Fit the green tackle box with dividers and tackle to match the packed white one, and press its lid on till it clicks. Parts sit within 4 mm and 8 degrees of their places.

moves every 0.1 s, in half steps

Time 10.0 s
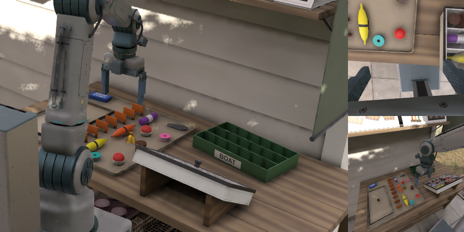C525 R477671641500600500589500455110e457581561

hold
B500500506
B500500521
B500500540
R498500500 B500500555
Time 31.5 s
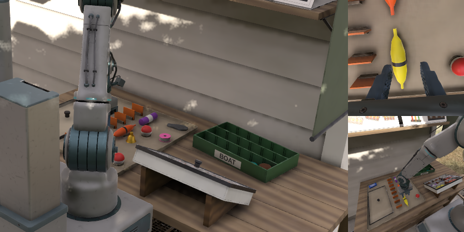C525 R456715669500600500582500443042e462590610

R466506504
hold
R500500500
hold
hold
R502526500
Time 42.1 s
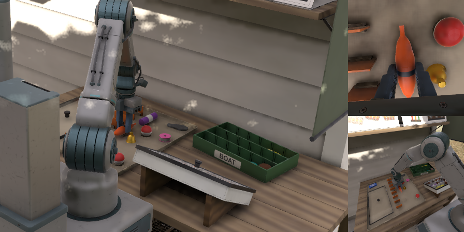C525 R475724700500600500582500443027e470609634

R512416499500494500500
R529412499500488500500
R562430499500476500500
R594456498500462500500
R619482498500454500500
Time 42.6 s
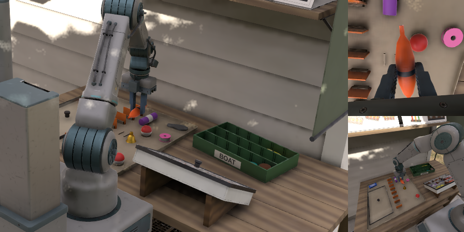C525 R489707700500600500592500461027e476602626

R631496497500448500500
R633502497500446500500
R635502496500446500500
R635502496500446500500
R635502498500444500500
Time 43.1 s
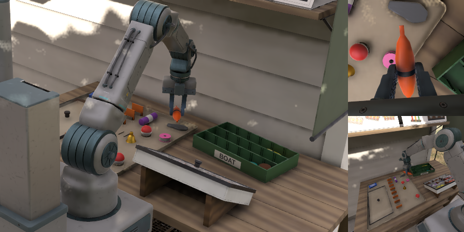C525 R523707699500600500600500507027e495608625

R635504498500444500500
R633506497500446500500
R633510497502446500500
R633514497502446500500
R627520498502448500500
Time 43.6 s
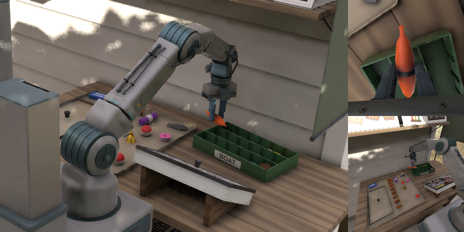C525 R557709699499600500585500553027e515621626

R619522498500452498500
R590520499500462498500
R561514498500474498500
R529508499502488500500
hold
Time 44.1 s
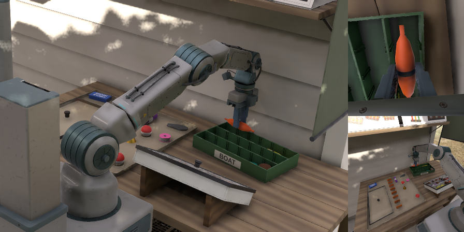C525 R574713698500600500570500571027e525637627

hold
R498498500
hold
hold
R500518500
R502536500
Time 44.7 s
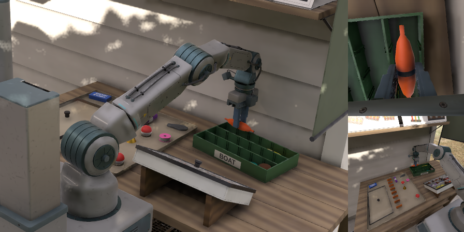C525 R574714698500600500570500571027e525637627

R502552500
R502552500
R500542498
R500528500
R500514500
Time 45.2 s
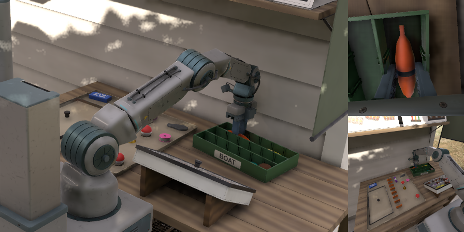C525 R574725698500600500570500571027e527642628

hold
hold
R500500500500500500510
R500500500500500500504
hold
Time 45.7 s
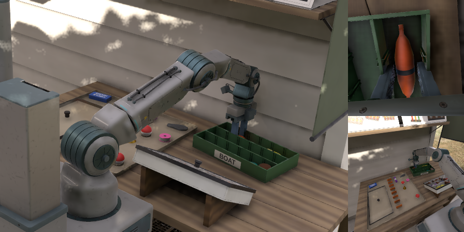C525 R574726698500600500570500571032e527642629

hold
hold
hold
hold
R498472500
R493442498
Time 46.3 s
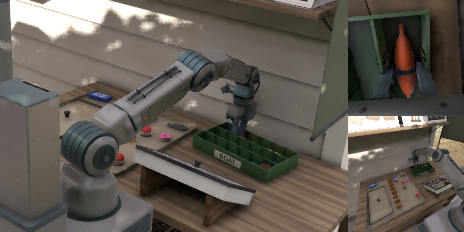C525 R574724698500600500570500571031e527641628

R472420486500508500500
R443424470498516500500
R413446455500522500500
R392476446500528500521
R380498438498532500500
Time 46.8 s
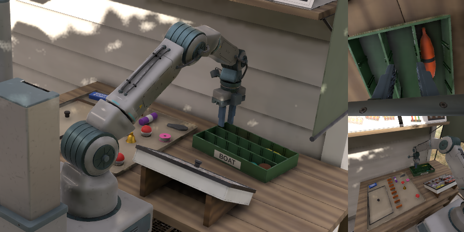C525 R558710690500600501580499561045e517618620

R376500437498534500500
R373500436499534502500
R373500436500532502500
R375502436498532500500
R373502436498534500500
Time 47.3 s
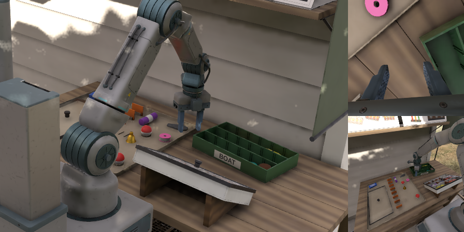C525 R527710674501600500594499535052e499598610

R373500436498534500500
R373500436500534502500
R373502436500532502500
R376506437498532500500
R378510439498532500500
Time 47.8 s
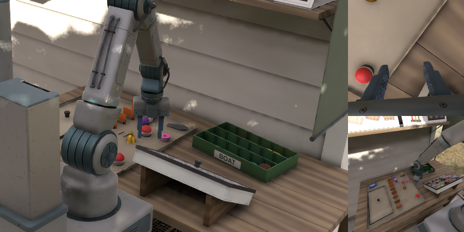C525 R495711657501600500600499506052e481587600

R387512443498530500500
R413510455500522502500
R442508471500516502500
R470504487
hold
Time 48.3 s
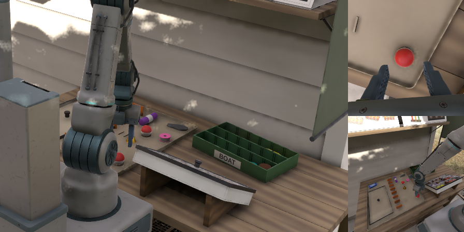C525 R475713647500600501599500488052e472584595

hold
hold
hold
R500530500
R498560500
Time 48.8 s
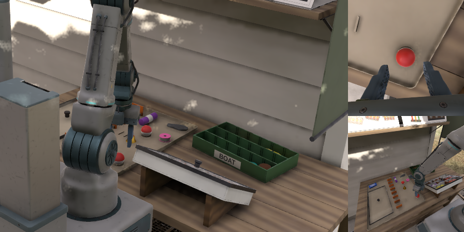C525 R475715647500600500599500488052e472585597

R498568500
R500554498
R500530498
hold
hold
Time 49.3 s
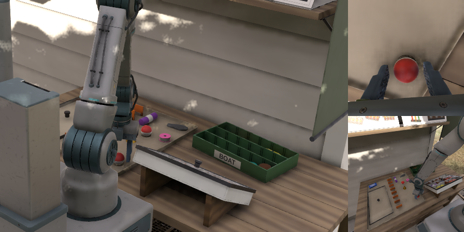C525 R475726648500600500599500488052e474590607

hold
R502500500500500500480
hold
hold
hold
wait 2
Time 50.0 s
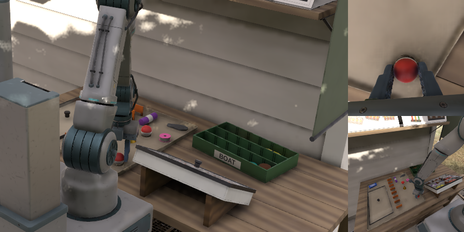C525 R475726647500600500599500488037e474589607

R500470500
R502438501
R514410509500504500500
R531408519498508500500
R563432538498516500500
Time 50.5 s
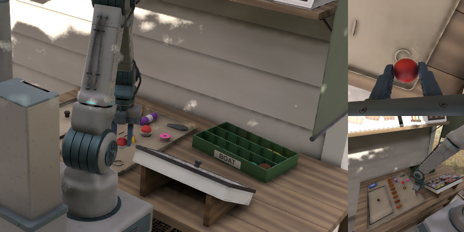C525 R478711649500600500599500486037e472584594

R593464554500522500500
R617490566500526500500
R624500571500528500500
R626502570500528498500
R626502570500528498500
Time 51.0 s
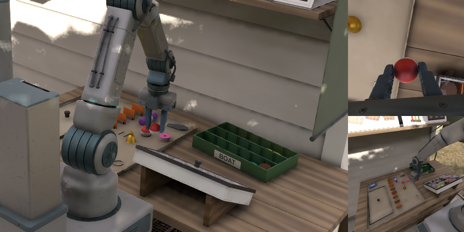C525 R505706665499600500593500464037e483589604

R626504570500528498500
R627506572502528500500
R627508572502528500500
R626512570501530498500
R622520569501528498500
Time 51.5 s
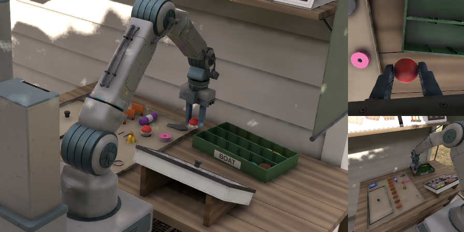C525 R537707684500600499582500442037e498604619

R613524565501526498500
R586522551500520500500
R558516535502514500500
R529508518
hold
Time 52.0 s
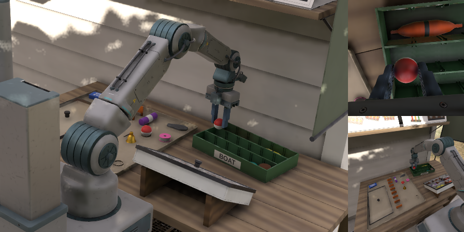C525 R557712695500600500572500430037e509620629

hold
R498500500
hold
hold
R498520499
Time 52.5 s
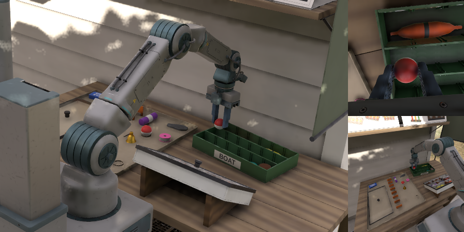C525 R557712695500600500572500430037e509620629

R498542499
R498556499
R498554500
R498542499
R500530498
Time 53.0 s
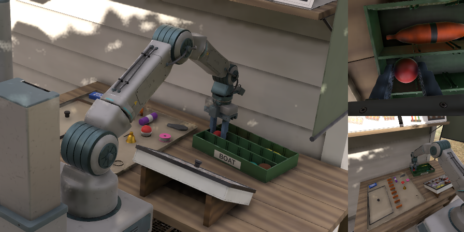C525 R556724695500600500572500430037e511625632

hold
hold
hold
R500500500498498500510
R500500500498498500506
R500500500500500500500
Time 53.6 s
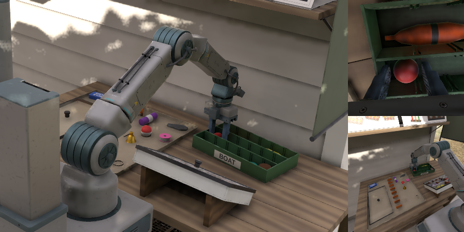C525 R556725695500600500572500431042e511626632

R500500500
hold
hold
R500474500
R494446501
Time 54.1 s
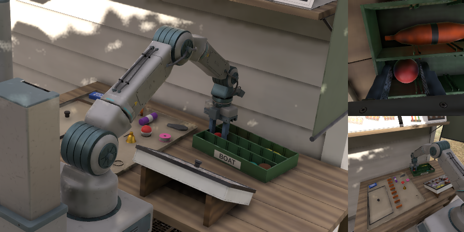C525 R556724695500600500572500431043e511625632

R474424504
R448426506
R414448511
R392476512498500500510
R376496514
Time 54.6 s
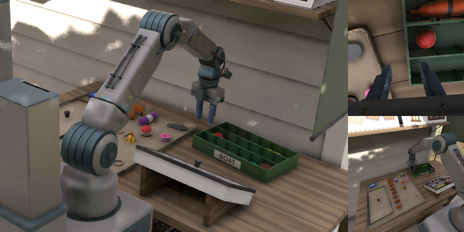C525 R541710696500600500572500430053e500613629

R372502515500500500500
R367506514
R369508513
R376510514
R385512511
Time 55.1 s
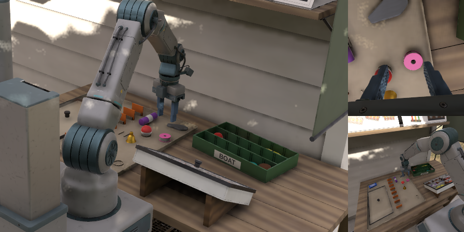C525 R508712700500600500572500431053e484607629

R412510509
R440506506
R472502503
R490500500
hold
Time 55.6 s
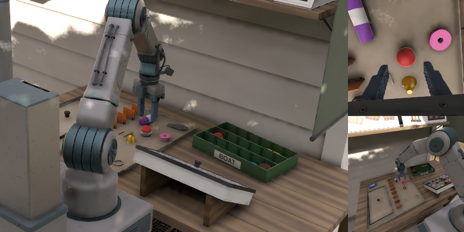C525 R494713701500600500572500430053e478606630

hold
R500530500
R500560500
R500570500
R500554500
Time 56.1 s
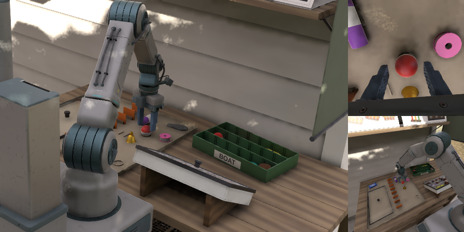C525 R494723701500600500572500430053e479610634

R501528498
hold
R500500500
R500500500500500500479
hold
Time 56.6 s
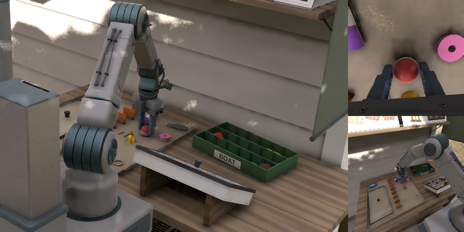C525 R494726701500600500572500430036e479612635

hold
hold
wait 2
R500472500
R502442500
R514416497
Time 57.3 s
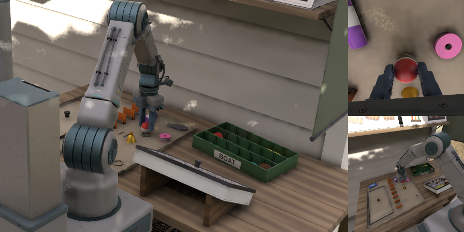C525 R494721701500600500572500430036e479609633

R531412492
R565430486
R596458479
R619486473
R629498471
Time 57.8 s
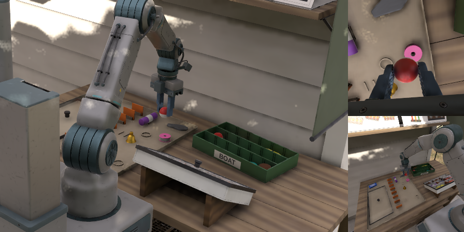C525 R512706697500600500572500430036e486604626

R633504470
R633504470
R633510470
R631514470
R624522470
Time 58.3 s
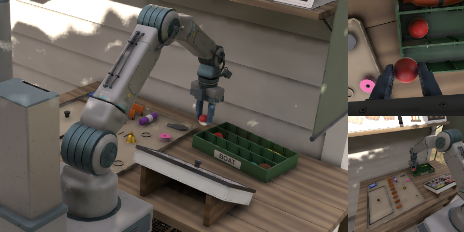C525 R546708690500600500572500431036e502611625

R615524474
R590520480
R560514485
R529506493
R510502498
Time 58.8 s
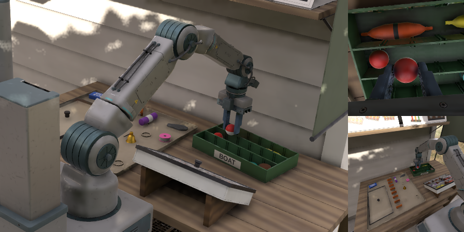C525 R566712685500600500572500430036e513619625

hold
hold
hold
R500520500
R500540498
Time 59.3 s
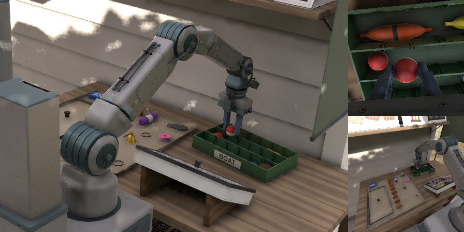C525 R566715686500600500572500430036e513620625

R498554499
R500552500
R500542500
R500530500
R500512500
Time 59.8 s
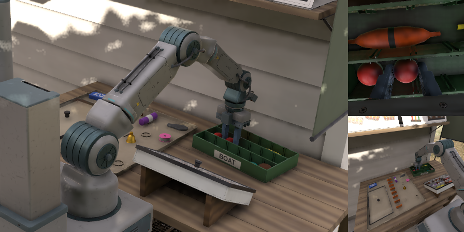C525 R566725685500600500572500430036e515624627

hold
hold
R500500498500500500510
R500500498500500500504
R498500500
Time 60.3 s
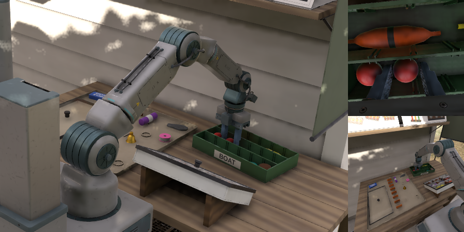C525 R566726685500600500572500430040e516625628

R495500505
R490498511
R489498513
R488498511
R493500506
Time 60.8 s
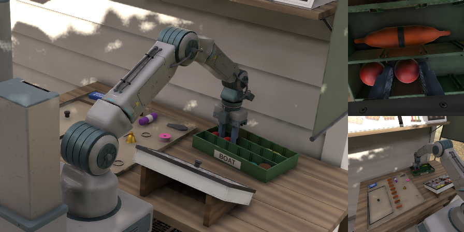C525 R564725688500600500572500430040e514625629

hold
R500500500
hold
hold
R498472500
R495444503
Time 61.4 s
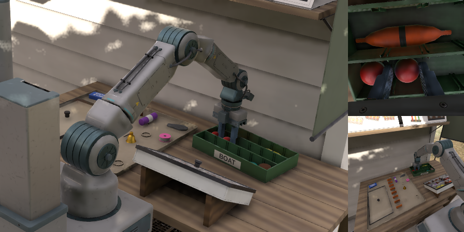C525 R563724688500600500572500430040e514624628

R473422515500498500500
R445426528500496500500
R416450545500494500500
R395478552500494500500
R383498559500492500500
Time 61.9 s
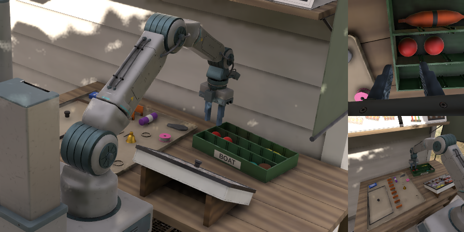C525 R548710696500600500574500433040e504616629

R380500564500492500500
R377502563500492500500
R377504563500492500500
R377508563500492500500
R379514562500492500500
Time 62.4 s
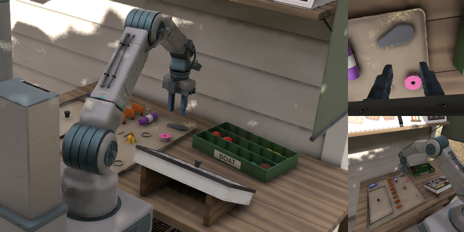C525 R517710711500600500579500439040e489616636

R383520561500492500500
R392522555500494500500
R416520543500494502500
R443514528
R473506515
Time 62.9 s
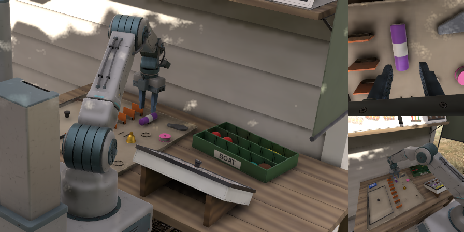C525 R493715723500600500582500443040e479623644

hold
hold
hold
hold
R500526498
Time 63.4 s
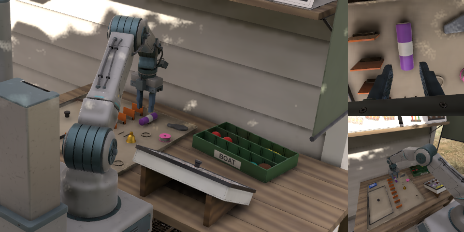C525 R491716724500600500582500443040e478623644

R501552498
R501562498
R502546500
R500524500
hold
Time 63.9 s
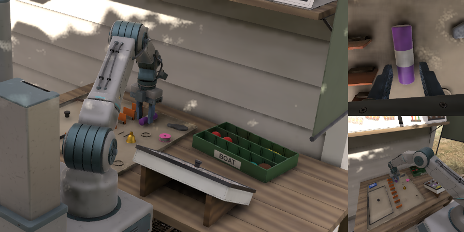C525 R492727724500600500582500443040e479628647

hold
R500500500500500498480
hold
R500500500500500500500
hold
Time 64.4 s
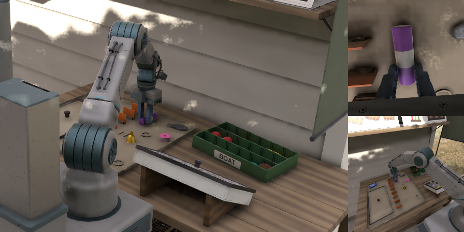C525 R492727724500600500582500443025e479628647

hold
hold
R500472500
R502442500
R512414491500506500500
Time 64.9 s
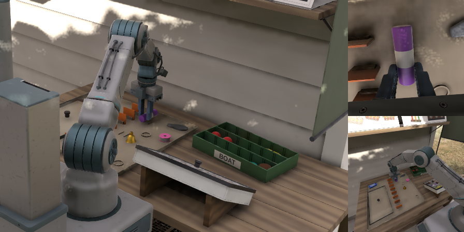C525 R492722724500600500582500443025e479626646

R530408480500514500500
R561428463500530500500
R585458444500544500500
R607486431500552500500
R614496427500556500500
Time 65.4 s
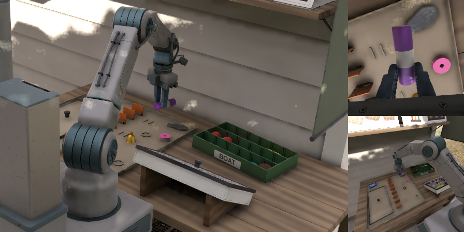C525 R508707714500600500563500422025e483614636

R617502424498558500500
R618502426500558500500
R617502424500558500500
R616500425500558498500
R616500425500558498500
